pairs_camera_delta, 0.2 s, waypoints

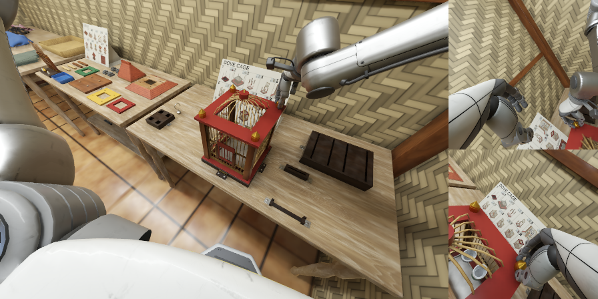R 202 -169 540, -1 64 77, 24 -74 63, 15, tips 16 35 134, 27 66 136, 6 67 135, -11 47 60. L 37 -397 334, 32 50 80, -87 49 4, 42, tips 14 -22 134, 25 -80 135, 7 -80 135, -11 -80 131. Base. Camera 584, 0 -64 -77

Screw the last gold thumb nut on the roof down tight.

R: position x=-1 y=-1 z=-1 rotation rx=+0.0 ry=+14.5 rz=+16.5 grip=-15 thumb thumb_x=+2 thumb_y=+25 thumb_z=-10 index index_x=-4 index_y=-15 index_z=-5 middle middle_x=+0 middle_y=-13 middle_z=-6 ring ring_x=+0 ring_y=+0 ring_z=+0 | L: position x=-1 y=+0 z=+0 grip=+1 thumb thumb_x=+0 thumb_y=+0 thumb_z=+0 ring ring_x=+0 ring_y=-1 ring_z=+0 | base forward=+0 left=+0 turn_left=+0.0
